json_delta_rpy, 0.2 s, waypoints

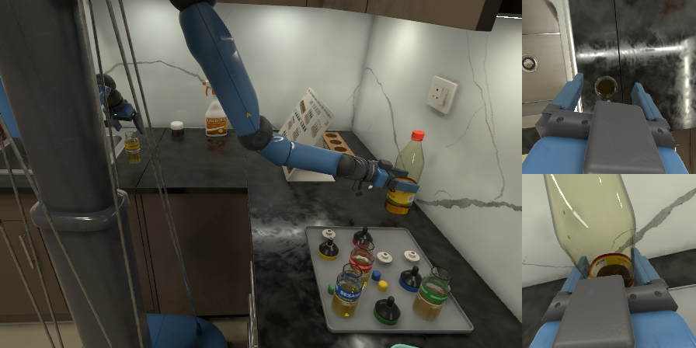R 216 -851 125, -1 -98 -20, -100 1 0, 77. L 502 140 146, 50 -9 -86, -18 -98 0, 90. Base. Camera -675 -368 616, 88 -1 -48, 1 -100 5

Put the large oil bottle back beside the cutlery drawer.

{"right": {"position": {"x": -0.2, "y": 0.5, "z": 1.1}, "rotation": {"roll": -0.1, "pitch": 0.0, "yaw": 0.0}, "grip": 0.78}, "left": {"position": {"x": -0.1, "y": 0.6, "z": 0.0}}, "base": {"forward": 0.1, "left": 0.1, "turn_left": 0.0}}
